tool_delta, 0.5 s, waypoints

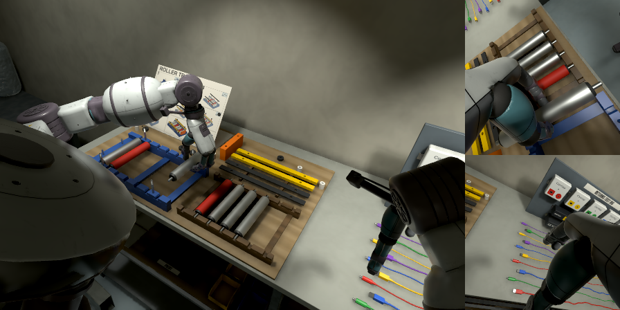R 342 475 376, 0 100 0, 72 0 70, 119, tips 21 -14 152, 30 130 154, 6 130 155. L -103 633 820, -33 92 21, -78 -39 49, 28, tips 21 -33 153, 30 -81 154, 6 -81 155. Base. Camera 795, 3 59 81, 100 -6 0

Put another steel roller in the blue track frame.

R500500500500500500500t500500500 L504690535499500500485t502477494i500515496m501510497 B500500500
